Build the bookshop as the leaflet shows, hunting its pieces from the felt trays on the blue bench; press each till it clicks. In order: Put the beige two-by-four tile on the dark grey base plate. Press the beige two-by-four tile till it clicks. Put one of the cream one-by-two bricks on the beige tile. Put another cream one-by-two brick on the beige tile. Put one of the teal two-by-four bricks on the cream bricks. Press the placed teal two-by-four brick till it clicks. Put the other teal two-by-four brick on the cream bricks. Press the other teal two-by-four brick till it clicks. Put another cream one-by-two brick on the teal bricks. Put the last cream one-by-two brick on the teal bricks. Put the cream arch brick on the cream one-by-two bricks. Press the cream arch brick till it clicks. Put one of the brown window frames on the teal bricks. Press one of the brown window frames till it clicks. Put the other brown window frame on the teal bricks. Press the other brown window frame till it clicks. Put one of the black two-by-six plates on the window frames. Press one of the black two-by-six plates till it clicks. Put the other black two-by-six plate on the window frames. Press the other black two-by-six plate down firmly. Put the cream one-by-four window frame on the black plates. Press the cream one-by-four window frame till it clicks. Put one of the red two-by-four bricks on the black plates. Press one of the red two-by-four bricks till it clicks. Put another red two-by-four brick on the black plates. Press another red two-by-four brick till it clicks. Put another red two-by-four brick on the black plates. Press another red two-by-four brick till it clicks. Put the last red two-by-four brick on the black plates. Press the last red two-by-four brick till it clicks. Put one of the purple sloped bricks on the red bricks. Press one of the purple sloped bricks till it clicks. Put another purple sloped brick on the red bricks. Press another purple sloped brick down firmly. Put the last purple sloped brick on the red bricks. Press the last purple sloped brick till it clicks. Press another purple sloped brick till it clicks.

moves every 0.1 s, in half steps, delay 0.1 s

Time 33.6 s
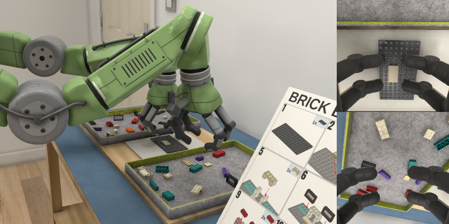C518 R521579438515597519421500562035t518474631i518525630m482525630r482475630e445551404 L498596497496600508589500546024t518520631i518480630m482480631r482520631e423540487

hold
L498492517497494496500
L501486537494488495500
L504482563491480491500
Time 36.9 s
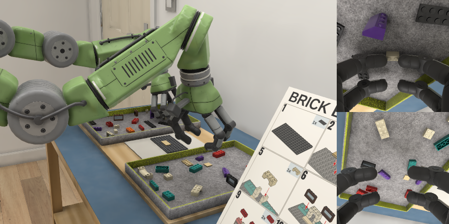C518 R521579438515597519421500562035t518474631i518525630m482525630r482475630e445551404 L503601546524596487549500587011t518513631i518486631m482486631r482514630e422540514

Li500499500m500505500r500495500
Lm500505499r500495500
Lm500505500r500495500
Lt500497499i500503499m500502499r500499499
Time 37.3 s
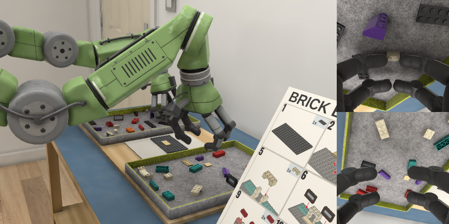C518 R521579438515597519421500562035t518474631i518525630m482525630r482475630e445551404 L503601546524596487549500587013t518515631i518486631m482492631r482508631e422540514

Lt500495498i500507497m500505497r500496497
Lt500493497i500510496m500508495r500493495
Lt500496498i500506497m500505497r500495497
Lt500495498i500507497
L498496499i500506497
L498488499t500497499i500504498m500502499r500498499
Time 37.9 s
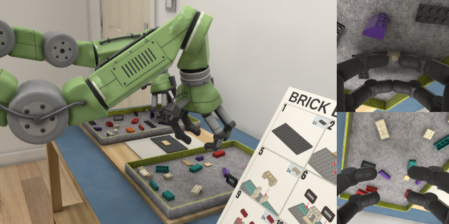C518 R521579438515597519421500562035t518474631i518525630m482525630r482475630e445551404 L503601546524596487549500587010t518513631i518487631m482494630r482506630e422540514

L498478499
L498468499
L498464499
L498468499
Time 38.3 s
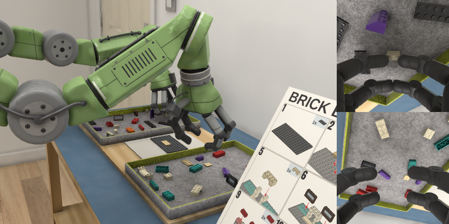C518 R521579438515597519421500562035t518474631i518525630m482525630r482475630e445551404 L503598546524596487549500587010t518513631i518487631m482494630r482507630e422539514

L498480499
hold
hold
L498498499
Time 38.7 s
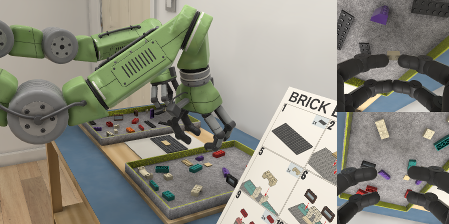C518 R521579438515597519421500562035t518474631i518525630m482525630r482475630e445551404 L503593546524596487549500587010t518513631i518487631m482494630r482507630e422537514

L498498495500502500500
L499494479502506501500
L500492460502512501500
L502490431502520501500
L502490409502528501500
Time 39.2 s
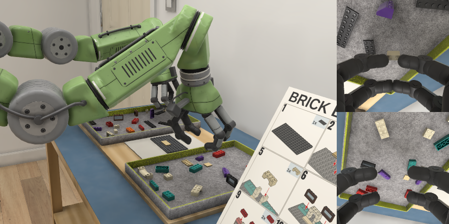C518 R521579438515597519421500562035t518474631i518525630m482525630r482475630e445551404 L504593543523596486553499585010t518513631i518487631m482494630r482507630e422538512

L504494392502534501500
L504500383500538500500t500497498i500505497m500503498r500496498
L505510381501540503500t500496498i500506497m500504498
L504516383501538503500t500495497i500507497m500505497r500495497
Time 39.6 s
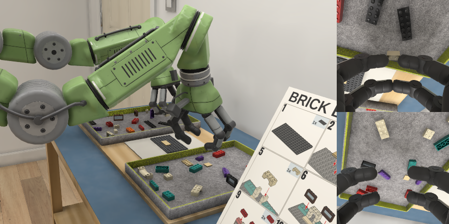C518 R521579438515597519421500562035t518474631i518525630m482525630r482475630e445551404 L504592522520597483570498571010t518513631i518487631m482494630r482507630e421540503

L504520392501534503500t500496497i500506497m500504497
L502522404500530500500i500505497m500503498r500497498
L503518429500524500500t500497498i500504498m500502499r500498499
L500514453500516500500
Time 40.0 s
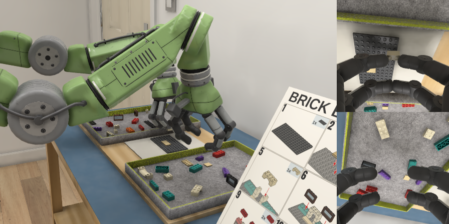C518 R521579438515597519421500562035t518474631i518525630m482525630r482475630e445551404 L505596500514597480586499552010t518513631i518487631m482494630r482506629e422542495

L498506477
L497502492
hold
hold
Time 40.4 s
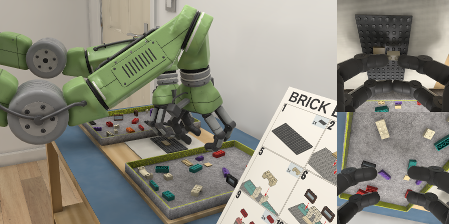C518 R521579438515597519421500562035t518474631i518525630m482525630r482475630e445551404 L506598493512597480589499545010t518513630i518487631m482494630r482507630e422543492

hold
L496508498498500504500
L495516497499500506500
L494514499499500506500
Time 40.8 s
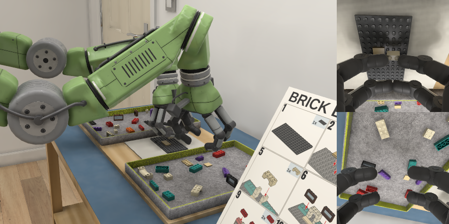C518 R521579438515597519421500562035t518474631i518525630m482525630r482475630e445551404 L506598493511597479589500545010t518513630i518487631m482494630r482507630e423543492

L496506500
L496502498
L497502496i500506497m500503498r500496498
L496502498t500496498m500504498
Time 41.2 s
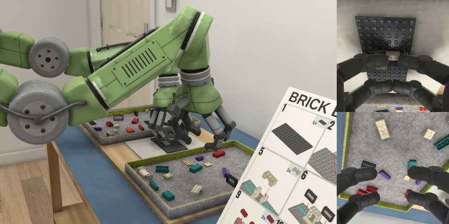C518 R521579438515597519421500562035t518474631i518525630m482525630r482475630e445551404 L505600493509597479589502545010t518513630i518487631m482494630r482507630e424542492

L496502500i500507496m500505497r500495497
Lt500495498i500508496m500506497r500494497
L497502501t500495497i500509495m500507496
Lt500494497r500493496
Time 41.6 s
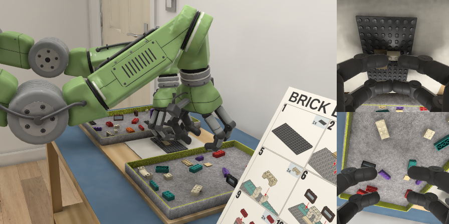C518 R521579438515597519421500562035t518474631i518525630m482525630r482475630e445551404 L505600493509597479589502545010t518513630i518487631m482494630r482506629e424542492

hold
hold
L497498501
L497496501
Lt500495497i500508496m500505497r500494497
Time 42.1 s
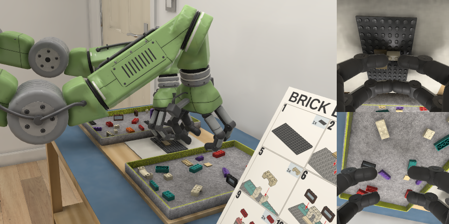C518 R521579438515597519421500562035t518474631i518525630m482525630r482475630e445551404 L505600493508597479589502545010t518513630i518487631m482494630r482506629e424542492

Lt500497498i500505497m500503498r500497498
Li500505498m500502499r500498499
Lt500497499
hold
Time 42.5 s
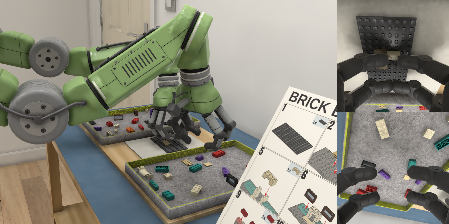C518 R521579438515597519421500562035t518474631i518525630m482525630r482475630e445551404 L505600493508597479589502545010t518513631i518487631m482494630r482506630e424542492

L497500501500500496500
L496502500501500494500
L496502500
Li500505497m500503498r500497498
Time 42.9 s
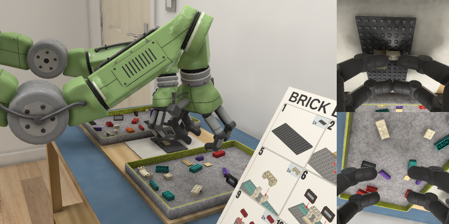C518 R521579438515597519421500562035t518474631i518525630m482525630r482475630e445551404 L505600493511597479589500545010t518513631i518487631m482494630r482507630e422543492

Lt500496498i500506497m500504498r500496498
L495502502i500505497
L496500500i500506497
L496500498t500496497i500507496m500505497r500495497
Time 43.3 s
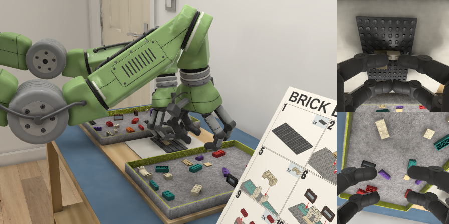C518 R521579438515597519421500562035t518474631i518525630m482525630r482475630e445551404 L505600493511597479589500545010t518513631i518487631m482494630r482506629e422543492

Lt500495497i500508496m500506497r500494497
L498500499i500509495
Lt500496498i500506497m500504498r500496498
Lt500497498i500504498m500502499r500498499
hold
Li500505498m500503499r500497499
Lt500496498i500506497m500504498r500496498
L497504501t500494496i500510495m500508495r500492495
L498508499t500491495i500513493m500511493r500489493
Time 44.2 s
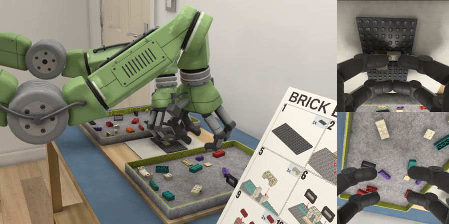C518 R521579438515597519421500562035t518474631i518525630m482525630r482475630e445551404 L505600493511597479589500545010t518513631i518487631m482494630r482506630e422543492

L496520498t500490494i500515492m500512492r500488492
L495530497t500489493i500517490m500514490r500486491
L493530496t500488492i500520488m500517488r500483488
L492526498t500486492i500522487m500518486r500482487
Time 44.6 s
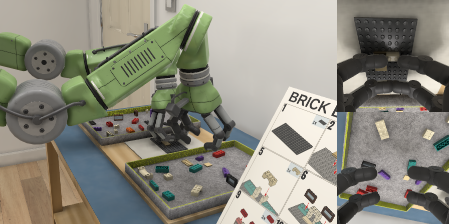C518 R520579438515597519421500562035t518474631i518525630m482525630r482475630e445551404 L505601493512597480589498545011t518513629i518486629m482495629r482505629e422544492

L496512500t500484492i500524486m500521485r500480485
L496498503t500487494i500520490m500517488r500483489
L496496503t500496498i500508497m500506497r500494497
Lt500501499i500500499m500499500r500500501
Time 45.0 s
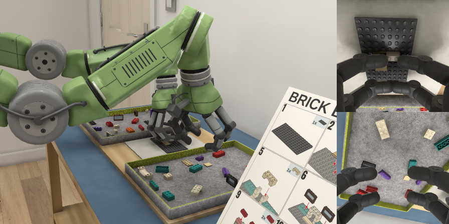C518 R521579438515597519421500562035t518474631i518525630m482525630r482475630e445551404 L505601493511597480589500545010t518512630i518486630m482495629r482505629e422544492

Lt500502499i500499499r500501500
Lt500503499i500498499m500498500r500502500
L498498499t500503499i500497500m500498499r500502499
Lt500504501i500495501m500491500r500509500
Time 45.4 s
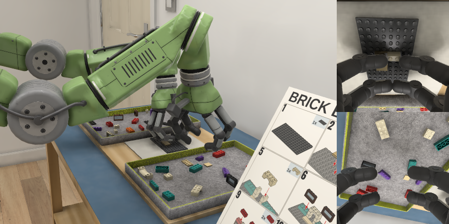C518 R521579438515597519421500562035t518474631i518525630m482525630r482475630e445551404 L505601493511597479589500545013t518515629i518486629m482493630r482507630e422544492

Lt500502502i500497501m500491501r500509501
Li500499501m500492501r500508501
hold
L497496501
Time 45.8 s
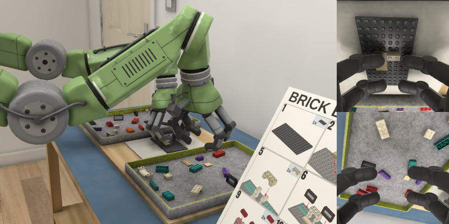C518 R521579438515597519421500562035t518474631i518525630m482525630r482475630e445551404 L505601493511597479589500545019t518518630i518482630m482484630r482516630e422544492

L497484501
L498468499r500501500
L498462499
L498466499
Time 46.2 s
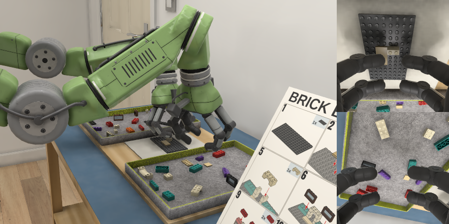C518 R521579438515597519421500562035t518474631i518525630m482525630r482475630e445551404 L505597493511597479589499545019t518518631i518483630m482483630r482517630e422543492

L497478501
hold
hold
L498500499
L496498500t500502500i500497500m500497500r500502500
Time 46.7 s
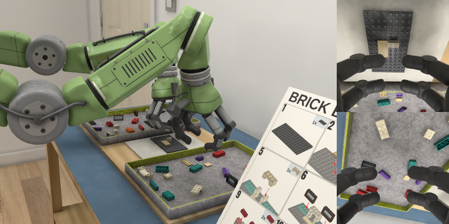C518 R521579438515597519421500562035t518474631i518525630m482525630r482475630e445551404 L505593493511597479589500545019t518518631i518483630m482483630r482518630e422541492

L485496508504500502500
L471492521507502504500t500502500r500502500
L454488537512502506500
L439484549519504507500
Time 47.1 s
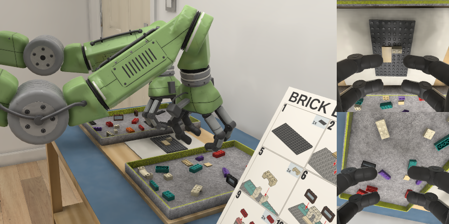C518 R521579438515597519421500562035t518474631i518525630m482525630r482475630e445551404 L501592496509598482589500545023t518520631i518480630m482480631r482519630e420541492

L425486558522504509500
L418490563525504513500
L414494566527504514500
L413498568527506514500
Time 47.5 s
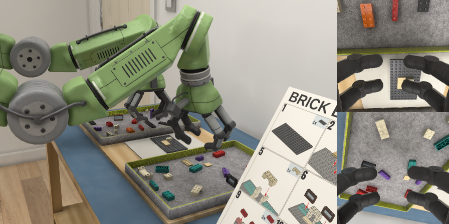C518 R521579438515597519421500561035t518474631i518525630m482525630r482475630e445551404 L486590508503600497590499543024t518520630i518480630m482480631r482520630e412542492

L413506568527506514500
L416510567527504514500
L422514561525504513500
L432514553521504511500
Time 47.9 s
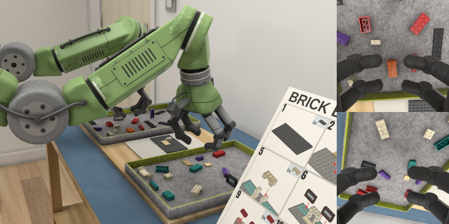C518 R521579438515597519421500561035t518474631i518525630m482525630r482475630e445551404 L469591522495599515592499539024t518520630i518480630m482480631r482520630e401546491

L449514539516502508500
L466510527511502505500
L482504513
L494500504504500502500
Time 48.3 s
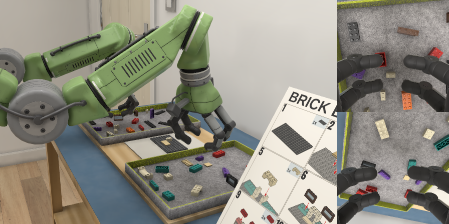C518 R521579438515597519421500562035t518474631i518525630m482525630r482475630e445551404 L460594530490596525593500537024t518520630i518480630m482480631r482520630e395550490

L498500499
hold
L498502499
L497516496500498500500
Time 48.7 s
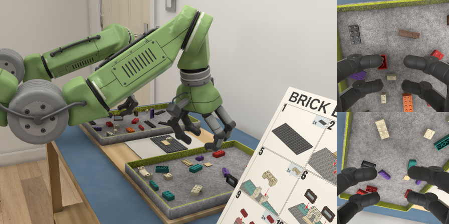C518 R521579438515597519421500562035t518474631i518525630m482525630r482475630e445551404 L460594530490596526593500538024t518520630i518480630m482480631r482520630e394550490

L498532495500496500500
L497536496500496500500
L499530497
L498516499
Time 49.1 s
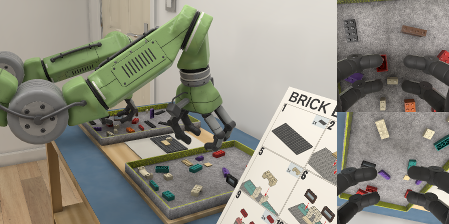C518 R521579438515597519421500562035t518474631i518525630m482525630r482475630e445551404 L459600530489596526592500540024t518520630i518480630m482480631r482520630e394552490

hold
hold
Lt500496500i500502500m500503500r500497500
Lt500494500i500505500m500505500r500495500
hold
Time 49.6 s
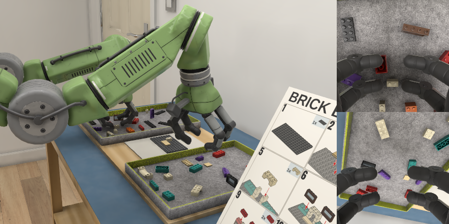C518 R521579438515597519421500562035t518474631i518525630m482525630r482475630e445551404 L459601529489596526592500540023t518519631i518480630m482480630r482519630e394553490

Lt500496500i500505500m500505500r500495500
Li500505500m500505500r500495500
Lt500498500i500505500m500505500r500495500
Lt500497500i500505500m500502500r500498500
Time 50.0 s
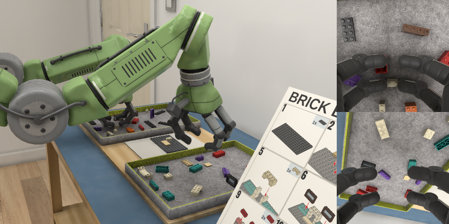C518 R521579438515597519421500562035t518474631i518525630m482525630r482475630e445551404 L459601529489596526592500540011t518513631i518486630m482486631r482514630e394553490

Lt500497500i500505500m500500499r500501500
Lt500496500i500505500m500500499r500500499
Lt500496500i500505500
Lt500496500i500504500
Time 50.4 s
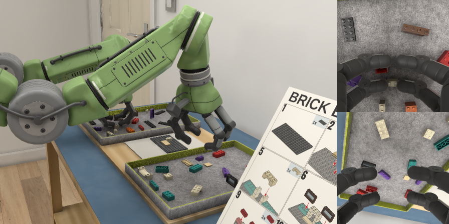C518 R521579438515597519421500562035t518474631i518525630m482525630r482475630e445551404 L459601529489596526592500540002t518510631i518492630m482487630r482513631e394553490

Lt500496500i500503500
Lt500500499i500501499m500501499r500499499
Lt500500498i500503498m500503499r500497499
hold
L498494499t500498499i500504498m500504499r500496499
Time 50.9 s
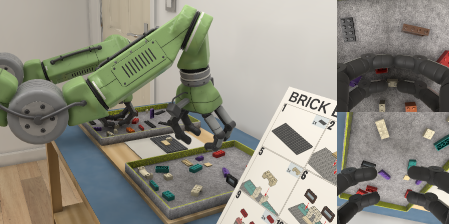C518 R521579438515597519421500562035t518474631i518525630m482525630r482475630e445551404 L459601529489596526592500540000t518508630i518494630m482487630r482513630e394553490

L498488499
L498478499
L498470499
L498466499
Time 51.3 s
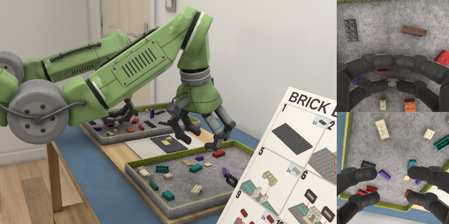C518 R521579438515597519421500562035t518474631i518525630m482525630r482475630e445551404 L459598529489596526592500540000t518508630i518495630m482487631r482513631e394552490

L500468500
L497480501
hold
hold
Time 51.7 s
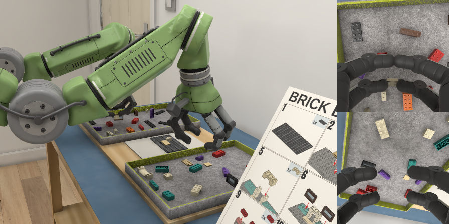C518 R521579438515597519421500562035t518474631i518525630m482525630r482475630e445551404 L459593529489596526592500540000t518508630i518495630m482487631r482513631e394549490

hold
L515494488500498500500
L534490473
L559486456500498500500
L577486443500498500500t500499499i500502499
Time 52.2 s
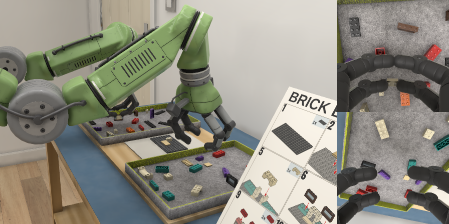C518 R521579438515597519421500562035t518474631i518525630m482525630r482475630e445551404 L463592527489596526591500540000t518508630i518495630m482487631r482513631e397548490

L593488433500496500500
L598494427
L599500425499496497500
L599508425499496497500
